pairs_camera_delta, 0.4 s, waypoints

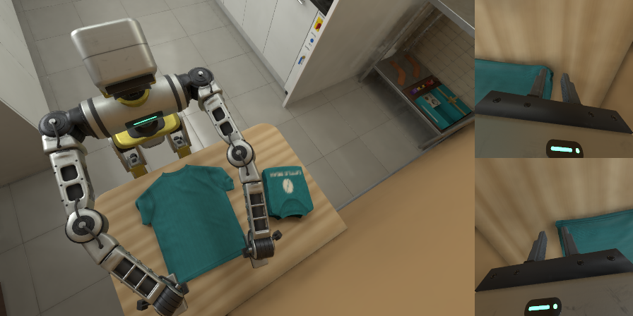R -208 458 798, -13 40 91, -45 -84 31, 30. L 49 352 880, -13 41 91, 31 88 -35, 30. Base. Camera 1768, 12 -41 -91

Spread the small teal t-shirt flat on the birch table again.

R: position x=+1 y=-21 z=-33 rotation rx=+0.3 ry=-3.3 rz=-8.4 | L: position x=+3 y=-24 z=-33 rotation rx=-0.1 ry=+0.8 rz=+1.4 | base forward=+0 left=+0 turn_left=+0.0
